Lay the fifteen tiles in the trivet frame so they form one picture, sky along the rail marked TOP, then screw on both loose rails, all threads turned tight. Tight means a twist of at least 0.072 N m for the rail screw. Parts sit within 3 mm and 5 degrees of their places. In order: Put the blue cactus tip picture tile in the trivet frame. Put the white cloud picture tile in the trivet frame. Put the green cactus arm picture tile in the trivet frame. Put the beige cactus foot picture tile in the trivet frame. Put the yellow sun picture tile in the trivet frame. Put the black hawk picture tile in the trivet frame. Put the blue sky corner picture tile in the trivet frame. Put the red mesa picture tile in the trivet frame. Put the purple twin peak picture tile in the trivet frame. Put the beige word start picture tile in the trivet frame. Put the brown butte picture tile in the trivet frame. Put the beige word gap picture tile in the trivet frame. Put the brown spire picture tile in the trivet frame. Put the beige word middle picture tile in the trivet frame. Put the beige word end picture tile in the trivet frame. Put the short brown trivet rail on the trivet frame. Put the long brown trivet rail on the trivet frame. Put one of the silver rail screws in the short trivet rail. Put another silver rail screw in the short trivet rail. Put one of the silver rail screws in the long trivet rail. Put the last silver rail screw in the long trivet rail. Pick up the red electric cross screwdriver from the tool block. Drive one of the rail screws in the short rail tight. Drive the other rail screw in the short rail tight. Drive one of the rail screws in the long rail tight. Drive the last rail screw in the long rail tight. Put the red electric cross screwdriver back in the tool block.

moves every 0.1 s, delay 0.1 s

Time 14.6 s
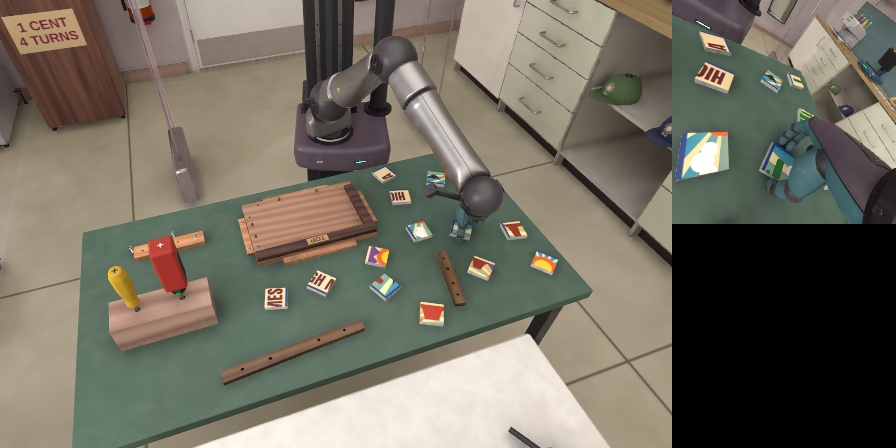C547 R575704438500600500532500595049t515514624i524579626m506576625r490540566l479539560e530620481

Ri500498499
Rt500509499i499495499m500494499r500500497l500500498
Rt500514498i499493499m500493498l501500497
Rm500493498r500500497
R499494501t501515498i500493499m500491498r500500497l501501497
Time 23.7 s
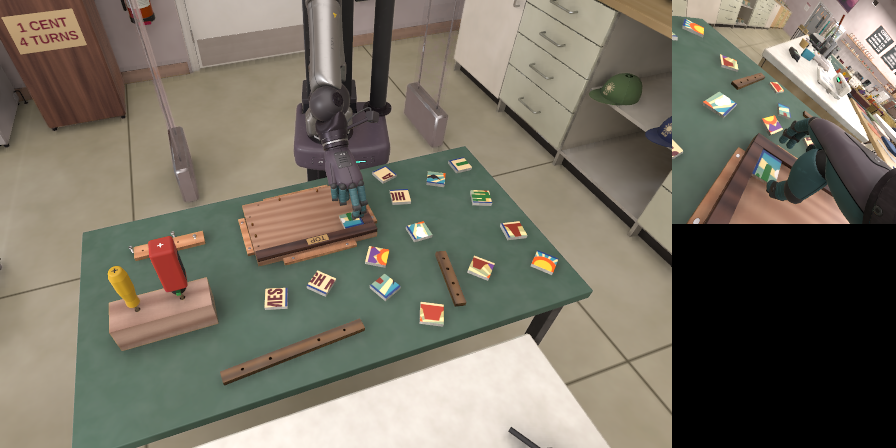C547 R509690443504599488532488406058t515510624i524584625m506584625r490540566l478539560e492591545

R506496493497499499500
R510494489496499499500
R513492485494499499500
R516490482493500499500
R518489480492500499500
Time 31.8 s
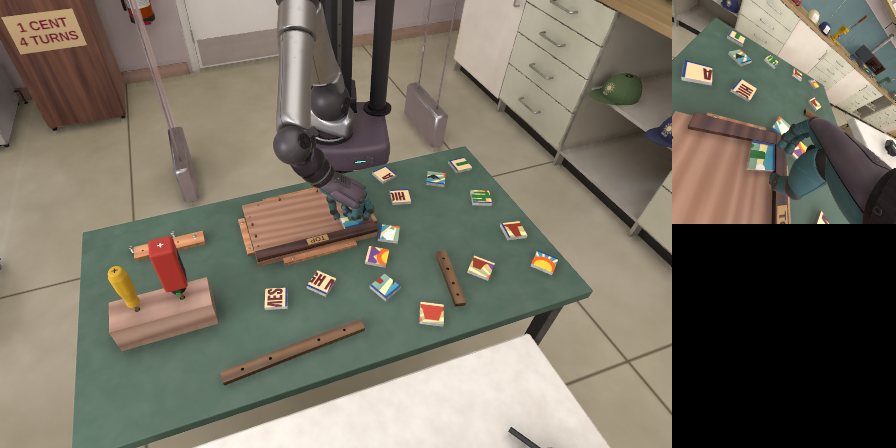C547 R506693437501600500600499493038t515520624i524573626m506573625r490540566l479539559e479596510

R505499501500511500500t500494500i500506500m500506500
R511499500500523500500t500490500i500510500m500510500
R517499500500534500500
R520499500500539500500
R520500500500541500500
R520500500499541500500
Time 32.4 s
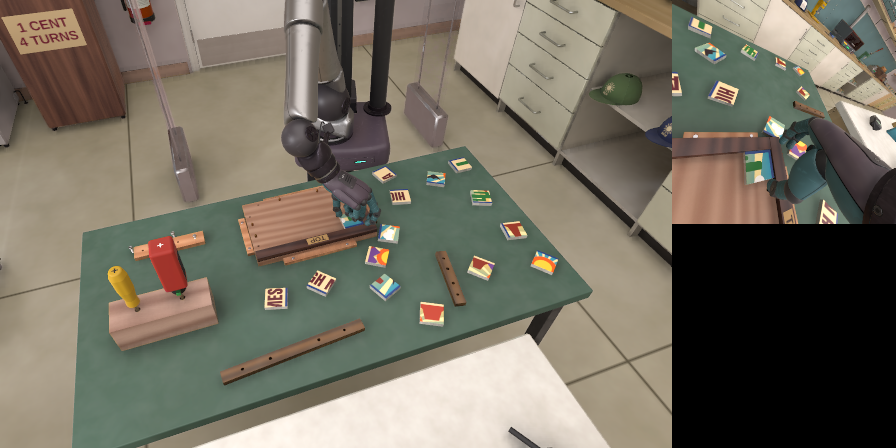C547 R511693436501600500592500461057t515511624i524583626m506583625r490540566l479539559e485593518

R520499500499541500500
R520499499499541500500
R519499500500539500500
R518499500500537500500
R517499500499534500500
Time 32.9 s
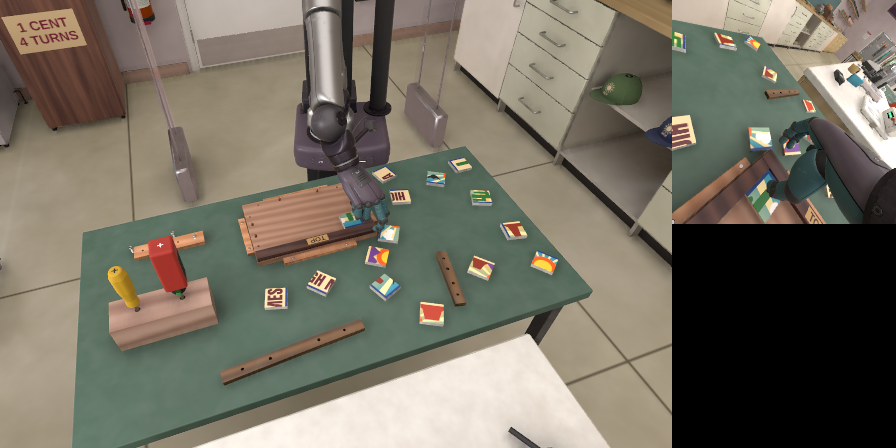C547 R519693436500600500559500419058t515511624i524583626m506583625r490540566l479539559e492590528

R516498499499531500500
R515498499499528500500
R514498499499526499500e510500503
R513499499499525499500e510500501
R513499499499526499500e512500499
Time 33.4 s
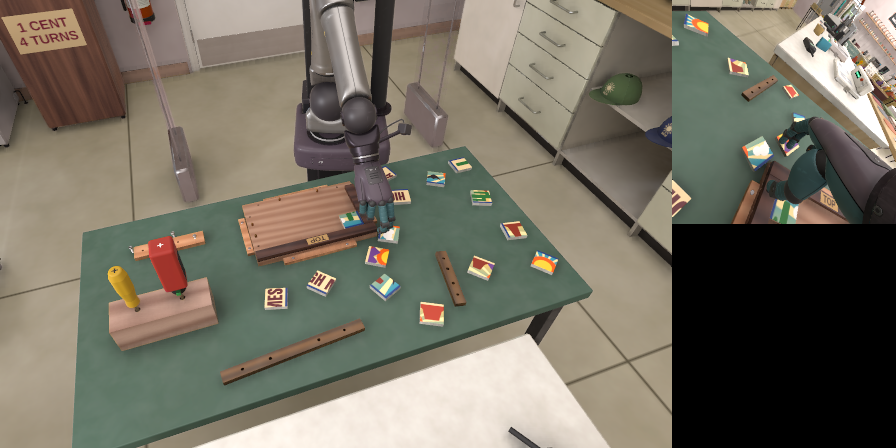C547 R524693436499600500528501404058t515510624i524583626m506583625r490540566l479539559e495590531

R513501499500527500500
R514504498499528500500
R513509498499528500500
R509510498499521500500
R505508499499513500500
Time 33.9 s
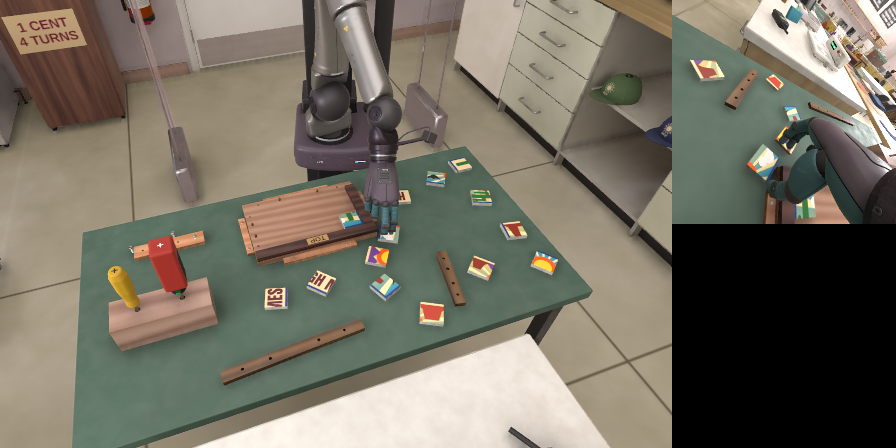C547 R530695435500600501490501400058t515510624i524583626m506583625r490540566l479539559e501591527

R501505500
hold
hold
hold
hold
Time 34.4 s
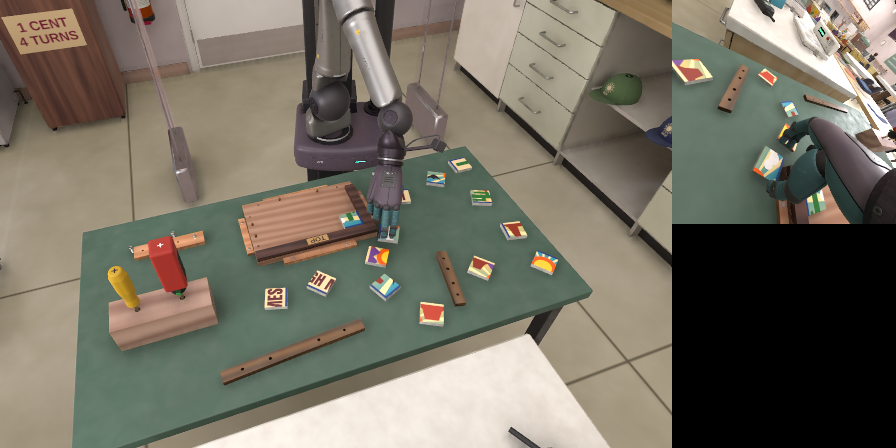C547 R531697435500600500483500402058t515510624i524583626m506583625r490540566l479539559e502591526

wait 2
R500508501
R500517501500501500500
R500523501
R500522500500502500500
R500516501
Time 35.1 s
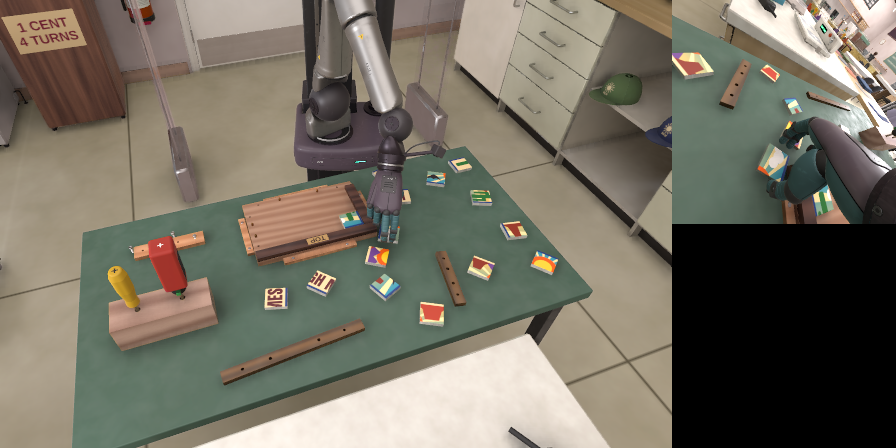C547 R531702435500600500482500402058t515510624i524583626m506583625r490540566l479539559e505592522

R499509501
hold
hold
hold
hold
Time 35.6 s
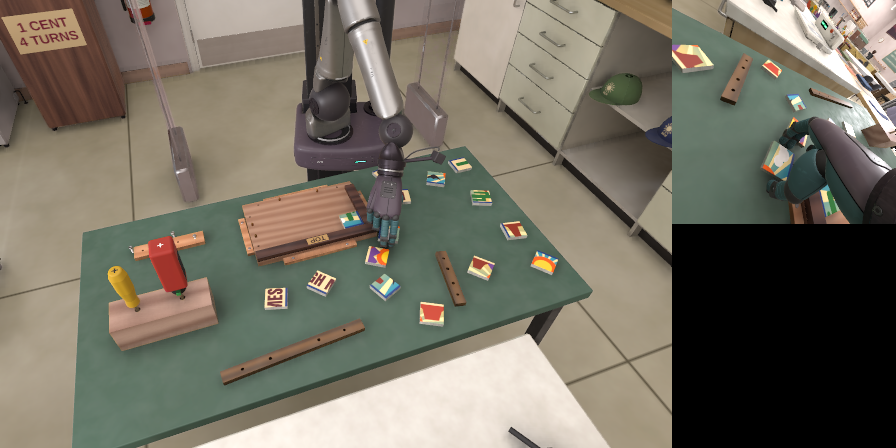C547 R531704435500600500481500402058t515510624i524583626m506583625r490540566l479539559e506592521

Rt500507500i500495500m500495500
Ri500490500
Ri500495500m500495500
Rt500504500i500495500m500495500
Rt500504500i500496500m500495500
Rt500502500i500498500m500499500
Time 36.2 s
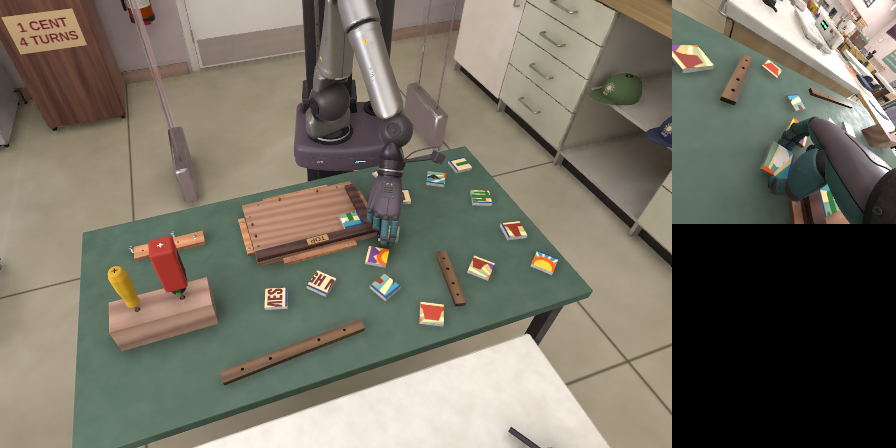C547 R531704435500600500481500402046t515516625i524577626m506577625r490540566l479539559e506592521

Rt501508499i500496499m500498499r500500498l500500499
Rt501514498i499494499m500496499r500500497l500500497
R499495501t501514498i499493499m500494499
R499484500t501515498i499492499m500493499r500500497
R496473500500495500500i499491499m500492499r500500497l501501498
R490465501500487499500m499492498l501501498
R485467502500480499500r500500497l501501498
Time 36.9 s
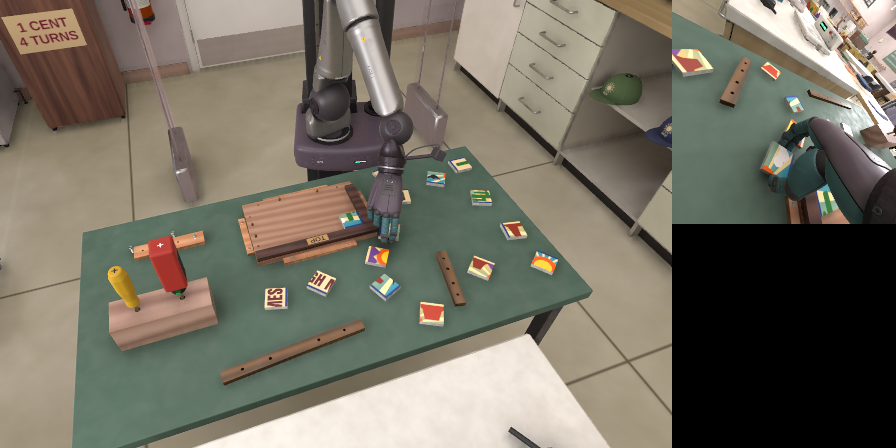C547 R531700435500600500483500401043t515518624i524576625m507576626r490540561l479540556e502591525

R483476502500475499500t501515497l500500498
R483486502499474500500m500494498r500501497l500500498
R483494501499475500500
R482497501499476500500r500501498l500501498
R483498500499476500500
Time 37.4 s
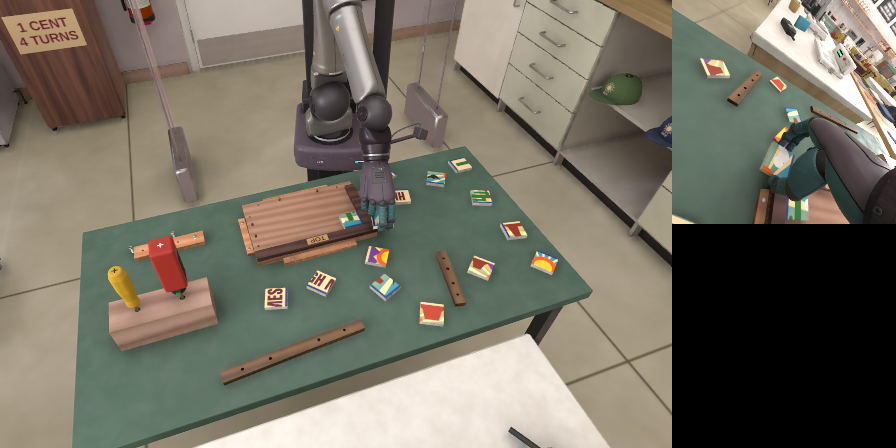C547 R525693436500600501513501401043t515517624i523576626m506576625r491541558l479540553e497590532

R483498500499476500500e491500499
R483499501499474500500r499501499l500501499e490501495
R481499501500471500500e488501492
R478498501499467500500e487501488
R476497500499464499500r500501499
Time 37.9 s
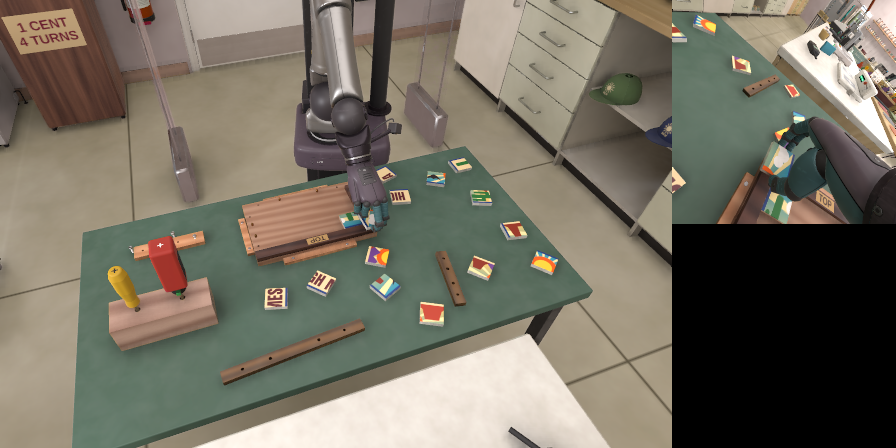C547 R519693436499600501544501410043t515518624i523576626m506576625r490542556l478542551e493590530

R474498501499461499500
R473498501499459499500
R472499501499458499500
R471499501499458499500
R471500502500458499500
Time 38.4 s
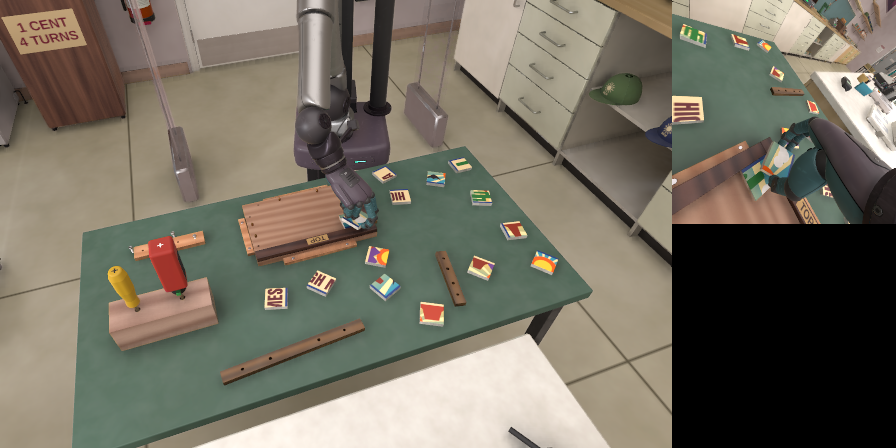C547 R509692436500600500582500443043t515518624i523576626m506576625r490543556l478542551e486592521

R471500502500458500500
R472500503500458500500
R472500503500458500500
R472501503500458500500
R473504502500461500500
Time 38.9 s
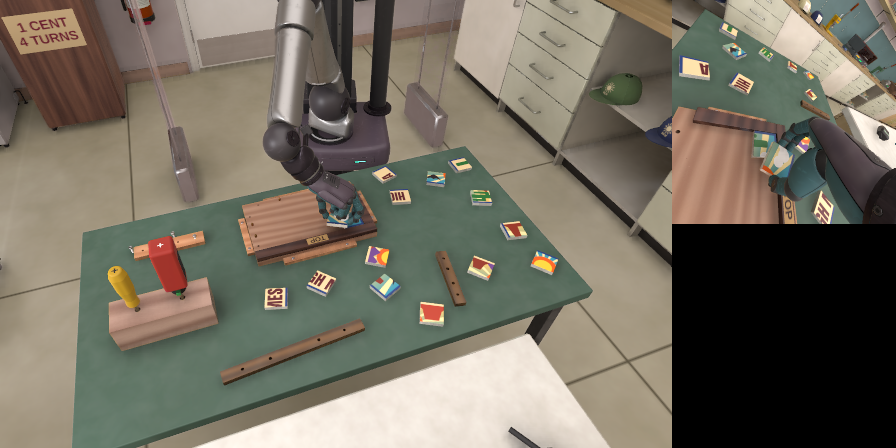C547 R500693437500600500599500490043t515518624i523576626m506576625r490543556l478542551e479595511

R476507502500466500500t500515498
R483507501500476500500
R491506501
R497504501
hold
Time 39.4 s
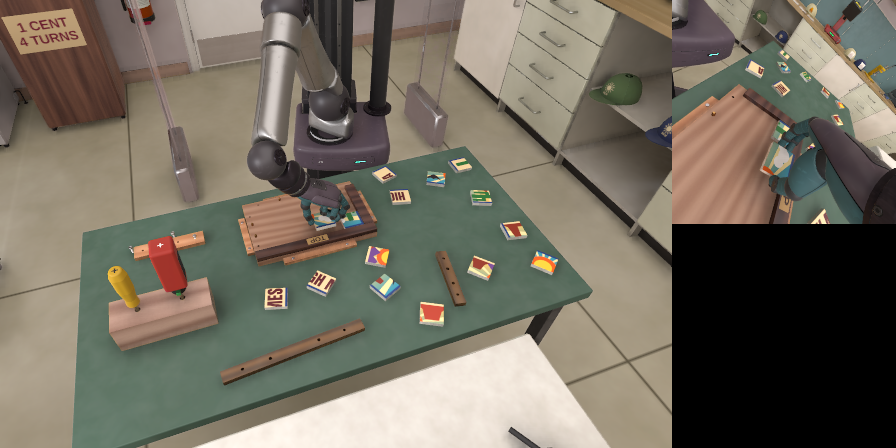C547 R492695437500600500595500531043t514517624i523575626m506576625r490543556l478542551e472600502

hold
hold
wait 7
R501503502
R501507502500501500500
R501511502
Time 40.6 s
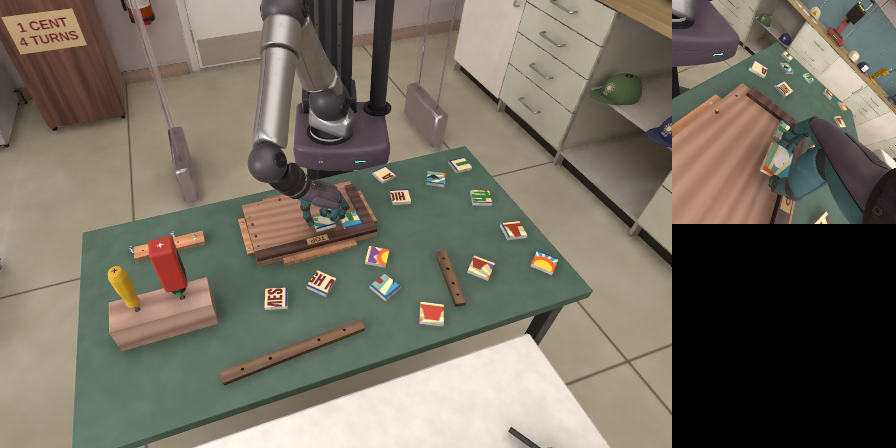C547 R492696437500600500595500532043t514517625i523575626m506576625r490543556l478542551e472601501

R500513501
R501511499
R501508497
R501504497
hold
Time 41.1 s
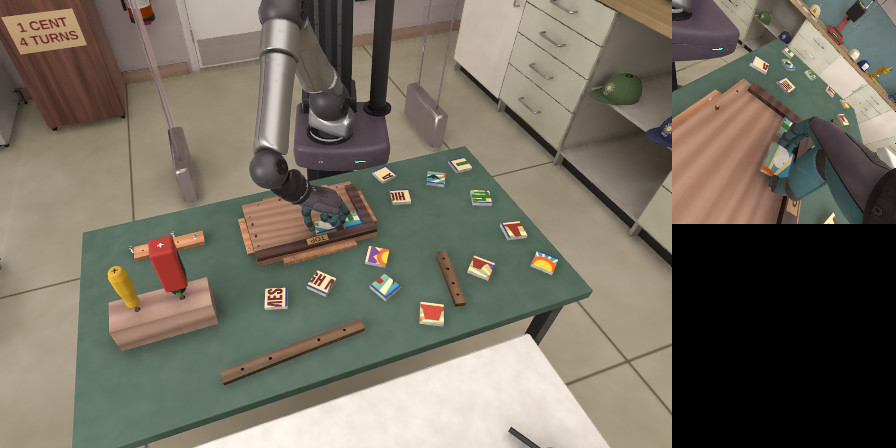C547 R492700437500600500595500531043t514517625i523575626m506576625r490543556l478542551e471602499

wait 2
R499500501t501511498i500494499m500495499
Rt500504500i500498500m500498500
R498499500501500498500t500499500i500501500m500501500
R498498500502500495500t500497500i500503500m500503500
R498496500503500490500t500495500i500505500m500505500
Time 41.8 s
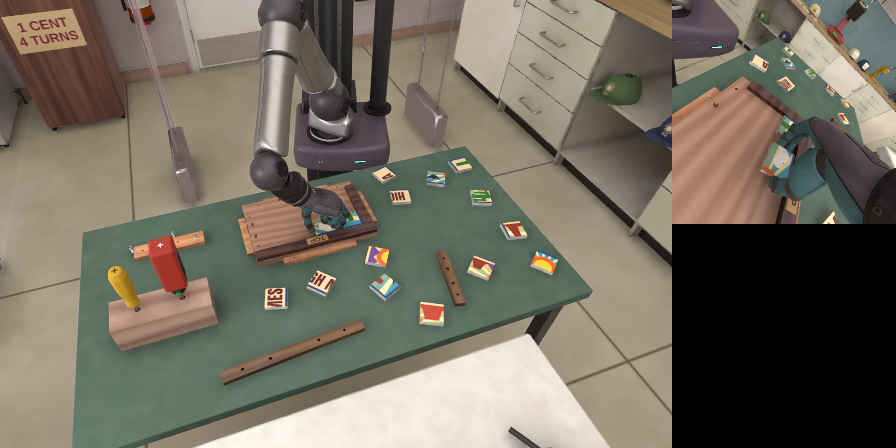C547 R492700436501600500595499531046t514516625i524577626m506577625r490543556l478542551e471603498

R499495501504499487500t501493500i500508500m500508500r500500503l500498504
R502495502504499487500t501493500i500505500m500504500r500499503l500499503
R506496503504499489500t501497500m500502500r500498507l501498506
R511497504r500499504l500500503
R514498505502500496500t500502500r500500504l500500503
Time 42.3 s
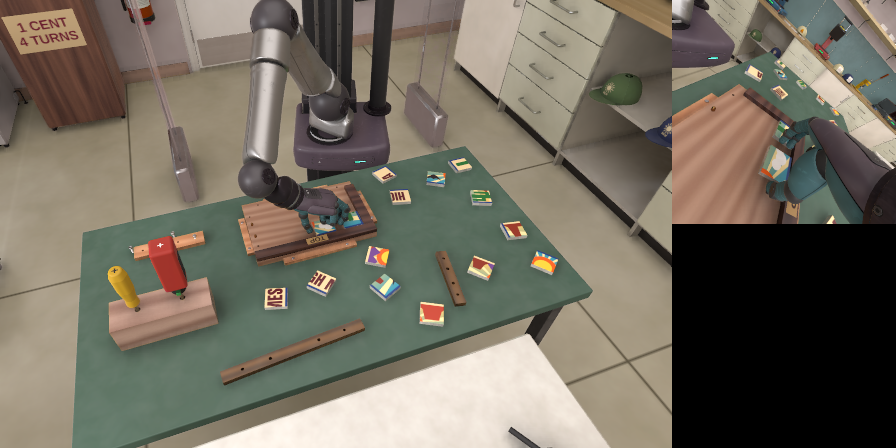C547 R493699437515599505593484532060t515508625i524583626m506584625r490541561l478540555e466606496

R515499506r500500503l500500502
R514499505500500499500r500500502
R511499504r500500502
R507499503r500500502l500500501
hold
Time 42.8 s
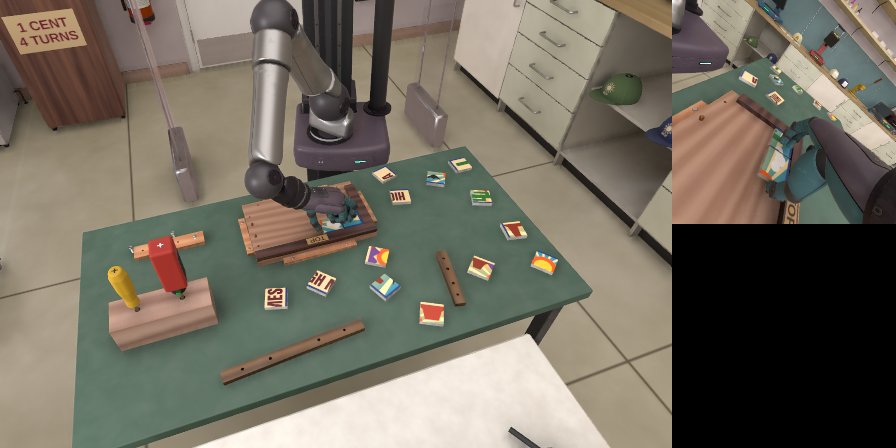C547 R498698438518598506593481532059t515510625i524583626m506584625r490541565l478540558e467605496

Rr500499501
R497500500l501499501
R493499499t500502500
R491496498
R494490499
